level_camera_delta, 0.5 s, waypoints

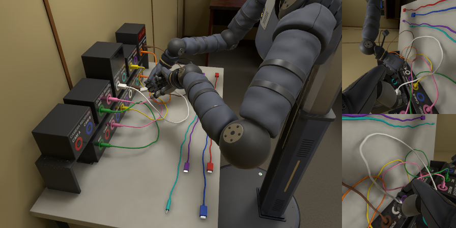R -95 586 940, -58 69 44, -15 44 -89, 0, tips 16 39 124, 19 54 125, 6 45 63, -10 43 56, -22 42 51. L -59 494 761, -74 66 14, -19 1 -98, 18, tips 15 -24 124, 16 -70 126, 6 -44 74, -10 -40 66, -21 -39 59. Base. Camera 673, 0 61 79, 100 0 0

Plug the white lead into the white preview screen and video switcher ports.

R472531504499499500500t500510497i499490496m500500500r500500501l500500500 L500500500t500500500i500500500m500500500r500500500l500500500 B500500500
